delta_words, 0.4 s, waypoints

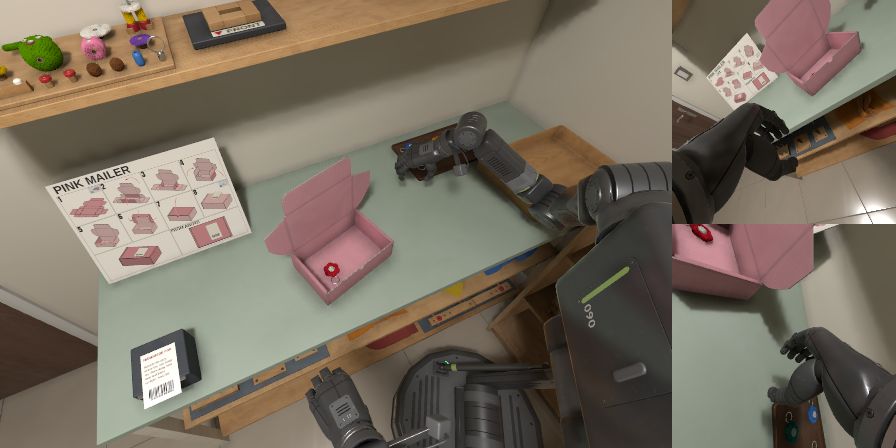R 206 708 694, 3 98 20, -99 0 14, 57, tips 15 10 124, 21 83 126, 4 83 126, -13 83 121, -28 86 109. L -15 656 94, -7 99 13, 47 14 -87, 40, tips 15 -20 124, 21 -74 125, 4 -75 126, -12 -75 121, -28 -76 110. Base. Camera 1640, -4 80 60, 100 4 0

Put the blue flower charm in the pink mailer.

R right 33 down 20 away 151 cw 4 open 1t500499500i500500500m500500500r500500500 L right 0 tipaway 0 open 1t500500500i500500500m500501500r500500500l500500500 B500500500
